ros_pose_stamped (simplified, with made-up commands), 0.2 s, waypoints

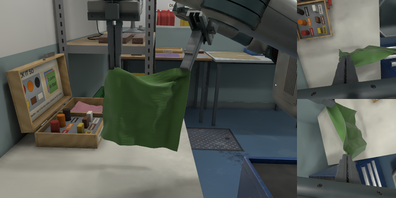R 495 208 299, 30 56 -77, -35 -68 -64, 2. L 688 222 298, 0 0 -100, -100 -4 0, 2. Base. Camera 547 898 426, 7 -95 -31, -100 -8 1
right_pose: {position: {x: 0.4951, y: 0.2078, z: 0.2986}, orientation: {x: -0.913, y: 0.225, z: -0.085, w: 0.330}}
right_gripper: {position: 0.0019}
left_pose: {position: {x: 0.6876, y: 0.2221, z: 0.2985}, orientation: {x: -0.722, y: 0.692, z: -0.001, w: 0.001}}
left_gripper: {position: 0.0024}
base: {forward: 0.0000, left: 0.0000, turn_left: 0.000}

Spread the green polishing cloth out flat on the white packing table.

right_pose: {position: {x: 0.4952, y: 0.2056, z: 0.2985}, orientation: {x: -0.913, y: 0.225, z: -0.084, w: 0.330}}
right_gripper: {position: 0.0029}
left_pose: {position: {x: 0.6874, y: 0.2209, z: 0.2983}, orientation: {x: -0.722, y: 0.692, z: -0.001, w: 0.001}}
left_gripper: {position: 0.0031}
